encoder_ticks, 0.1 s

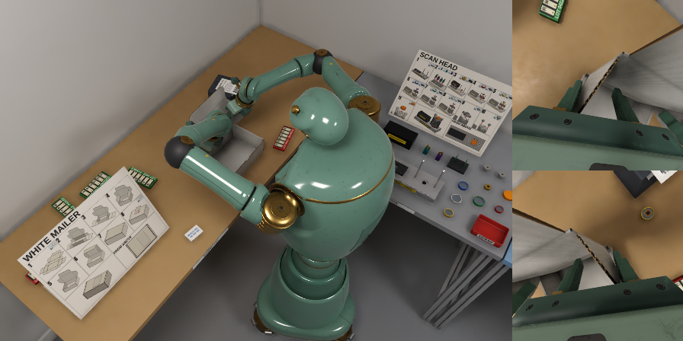R joints 90 37 -92 106 89 -89 108, 538 -132 1010, 41 7 -91, -13 -98 -13, 55. L joints 117 14 -124 102 95 -66 130, 521 56 1011, 43 0 -90, 29 -95 14, 55. Torso joints 366. Base. Camera -291 766 2301, 37 -46 -81, -78 -62 0
3074,2464,1006,3249,3057,1034,3276,55,3376,2207,633,3211,3127,1292,3528,55,366,0,0,2048

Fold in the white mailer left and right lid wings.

3090,2480,1009,3265,3084,1018,3162,60,3392,2229,638,3234,3147,1281,3410,60,366,0,0,2048
